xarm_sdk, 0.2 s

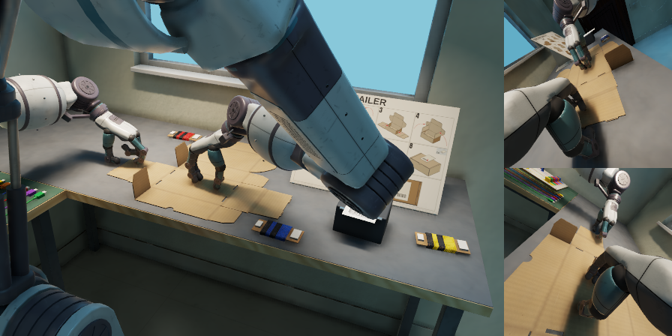R 591 6 23, 0 0 -100, 24 97 0, 51, tips 21 22 153, 30 94 154, 6 93 154. L 624 292 4, 3 -11 -99, -18 98 -11, 27, tips 24 -25 133, 25 -90 135, 8 -54 93. Base. Camera -349 -413 575, 86 26 -44, 31 -95 5
right.set_servo_cartesian([590.8, 6.3, 22.8, 179.9, -0.3, 166.1])
right.set_gripper_position(367)
right.move_thumb(21.2, 21.8, 153.0)
right.move_index(29.6, 94.1, 154.4)
right.move_middle(6.2, 93.1, 154.3)
left.set_servo_cartesian([623.5, 292.1, 3.7, -173.6, 0.3, -169.5])
left.set_gripper_position(192)
left.move_thumb(24.3, -25.0, 133.0)
left.move_index(24.8, -90.4, 135.1)
left.move_middle(8.4, -54.2, 92.8)
base.move(0.0, 0.0, 0.0)

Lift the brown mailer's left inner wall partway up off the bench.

right.set_servo_cartesian([588.2, 4.4, 4.7, 180.2, -0.3, 166.1])
right.set_gripper_position(356)
right.move_thumb(22.4, 23.8, 153.1)
right.move_index(29.7, 94.8, 154.8)
right.move_middle(5.9, 93.1, 154.3)
left.set_servo_cartesian([624.3, 283.1, -6.9, -173.8, 0.3, -169.5])
left.set_gripper_position(195)
left.move_thumb(24.4, -25.0, 133.0)
left.move_index(24.9, -89.8, 135.2)
left.move_middle(8.7, -54.6, 92.4)
